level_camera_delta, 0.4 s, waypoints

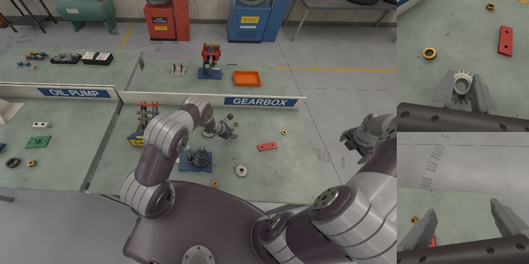R 631 571 287, 44 90 9, 20 0 -98, 94. L 209 789 514, 70 67 25, 33 0 -94, 31. Base. Camera 1681, 0 84 55, 100 0 0

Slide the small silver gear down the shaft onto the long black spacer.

R499499500500500500500 L393390448500500500469
